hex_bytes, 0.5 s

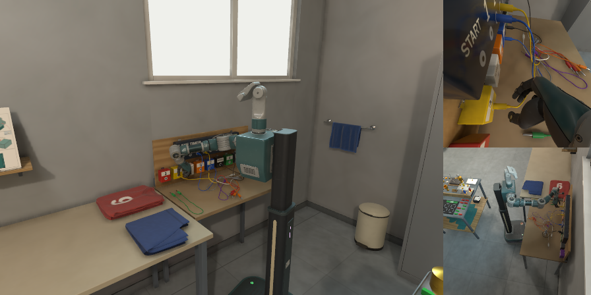R -271 659 1707, -36 88 31, 91 26 32, 29, tips 15 25 124, 24 69 125, 6 68 125, -10 40 66, -22 39 60. Base. Camera 1556, 0 26 96, 100 0 0

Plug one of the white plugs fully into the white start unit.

71A92C4C77B3758754B2B8008008008008008008008008008008008008008008007FC800800
